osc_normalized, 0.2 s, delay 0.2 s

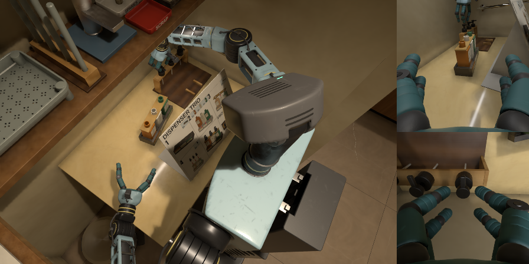R 628 -372 183, 21 -6 -98, 4 100 -6, 32, tips 19 -24 131, 19 24 131, -19 25 131, -19 -24 131. L 408 97 164, 44 -90 -7, -89 -43 -13, 112, tips 19 66 131, 19 -66 131, -19 -66 131, -19 66 131. Base. Camera 85 240 1099, 20 -40 -90, -85 -52 4

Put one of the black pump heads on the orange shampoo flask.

[-0.001, -0.004, -0.093, 0.001, 0.004, 0.001, 0.58, 0.000, 0.003, 0.003, 0.000, -0.004, 0.001, 0.000, 0.001, 0.001, 0.000, -0.001, 0.001, 0.000, 0.000, 0.000, 0.000, 0.000, 0.000, -1.00, 0.000, 0.000, 0.000, 0.000, 0.000, 0.000, 0.000, 0.000, 0.000, 0.000, 0.000, 0.000, 0.000, 0.000, 0.000]
